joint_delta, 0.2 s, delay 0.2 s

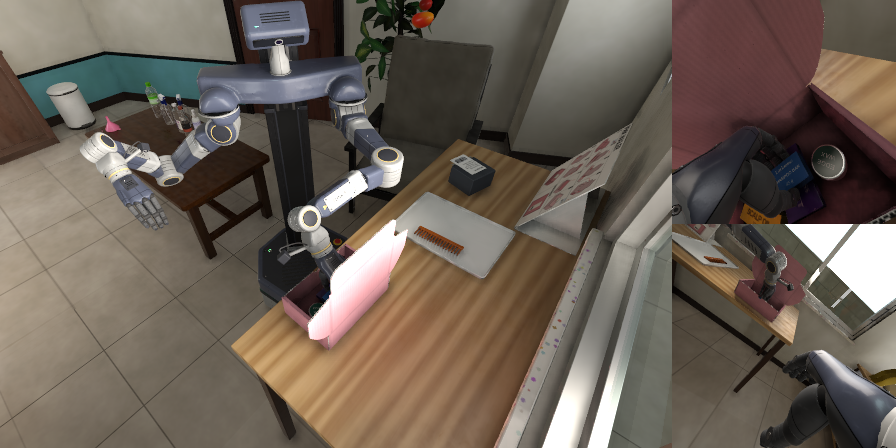R joints 93 59 -42 99 97 -105 -41, 351 -421 932, 13 11 -98, 76 63 17, 84, tips 15 -3 124, 21 96 126, 4 96 125, -12 98 122, -27 97 106. L joints 8 85 -91 61 49 -89 94, 636 75 818, 0 0 -100, -78 -63 0, 37, tips 14 -18 124, 21 -71 126, 4 -70 126, -12 -69 122, -27 -66 109. Torso joints 445. Base. Camera 1174 13 1621, -71 9 -70, 15 99 -2

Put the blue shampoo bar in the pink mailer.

R500500500500500500500499t499500500i500500500m500500500r500500500l500501499 L501500501501501495502485t501480496i500510498m500506498r500503500l500500500 B500500500
